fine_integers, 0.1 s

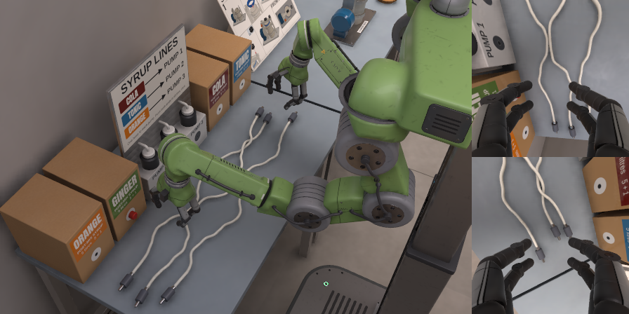R 440 -257 127, 24 4 -97, 91 -34 22, 57, tips 18 -37 147, 18 37 147, -18 37 147, -18 -37 147. L 497 277 128, 20 -6 -98, -96 19 -20, 57, tips 18 37 147, 18 -37 147, -18 -37 147, -18 37 147. Base. Camera -29 907 1198, 33 -59 -74, -88 -48 0
44004,-25723,12726,24638,17324,3350,5745,1842,-3679,14651,1842,3666,14678,-1842,3669,14678,-1842,-3670,14677,49688,27748,12754,-19150,23302,-2618,5722,1842,3658,14676,1842,-3664,14678,-1842,-3664,14678,-1842,3657,14678,0,0,0

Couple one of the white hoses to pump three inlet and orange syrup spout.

46491,-25285,11406,22136,18933,3168,5777,1842,-3701,14654,1842,3697,14681,-1842,3698,14681,-1842,-3699,14681,50130,33865,11326,-18963,21761,-2158,5777,1842,3677,14678,1842,-3657,14684,-1842,-3657,14684,-1842,3657,14685,-13,2,0
